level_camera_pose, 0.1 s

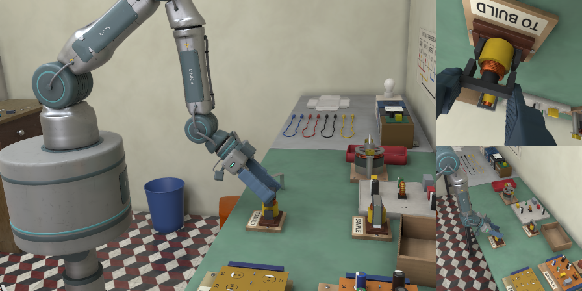R 118 452 1117, 72 66 -19, 26 -1 97, 59. Camera 540, -2 28 96, 100 6 0
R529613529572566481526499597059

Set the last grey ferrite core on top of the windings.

R530615529572566481526499597046
